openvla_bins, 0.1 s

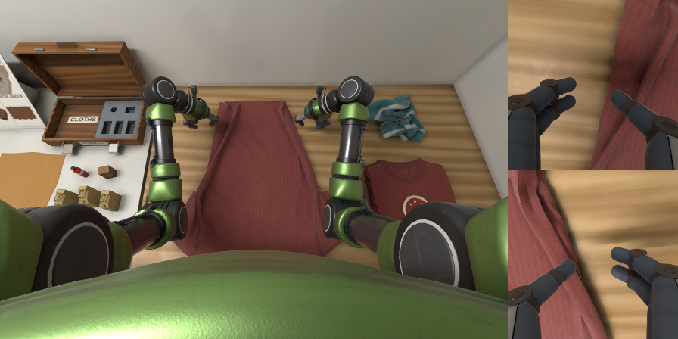R 206 -170 851, 0 17 98, 100 0 0, 40, tips 0 -29 145, 12 28 146, -12 28 146. L -188 -170 849, 0 17 99, 100 0 0, 39, tips 0 29 145, 12 -28 147, -12 -28 147. Base. Head 0 68. Camera 806, 0 -37 -93

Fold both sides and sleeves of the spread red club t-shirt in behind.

134 137 125 130 128 128 81 128 128 128 128 128 128 128 128 128 121 137 124 130 127 128 79 128 128 128 128 128 128 128 128 128 128 128 128 128 128
